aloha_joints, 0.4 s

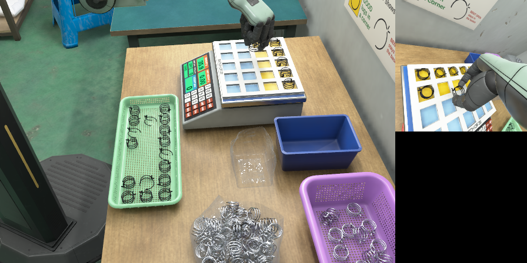R joints 59 40 68 -27 -83 45, 386 -657 172, -1 1 -100, -29 -96 -1, 14, tips 19 32 149, 21 77 150, 8 53 78, -13 50 70. Torso joints 654. Base. Camera -580 -956 822, 62 33 -71, 43 -90 -4
[1.026, 0.698, 1.192, -0.468, -1.451, 0.782, 0.12, 0.019, 0.032, 0.149, 0.021, 0.077, 0.150, 0.008, 0.053, 0.078, -0.013, 0.050, 0.070, 0.654, 0.000, 0.000, 0.000]

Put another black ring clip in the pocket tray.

[1.001, 0.764, 1.027, -0.483, -1.359, 0.852, 0.00, 0.020, 0.040, 0.147, 0.021, 0.070, 0.148, 0.008, 0.052, 0.079, -0.013, 0.051, 0.070, 0.654, 0.000, 0.000, 0.000]
